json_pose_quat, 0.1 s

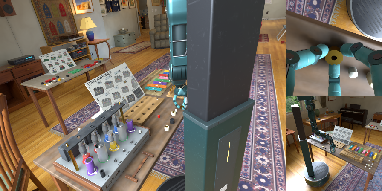R 310 -199 17, 0 0 -100, -32 95 0, 23, tips 0 -19 153, 17 10 154, -18 10 153. Base. Camera -458 447 627, 80 -39 -45, -49 -86 -12
{"arm": {"position": [0.310, -0.199, 0.017], "rotation": [0.000, -0.164, 0.986, 0.000], "gripper": 0.023, "thumb": [0.000, -0.019, 0.153], "index": [0.017, 0.010, 0.154], "middle": [-0.018, 0.010, 0.153]}, "base": [0.000, 0.000, 0.000]}

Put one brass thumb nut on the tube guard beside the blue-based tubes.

{"arm": {"position": [0.310, -0.199, 0.018], "gripper": 0.006, "thumb": [0.000, -0.004, 0.145], "index": [-0.004, -0.002, 0.141], "middle": [0.001, -0.001, 0.141]}}
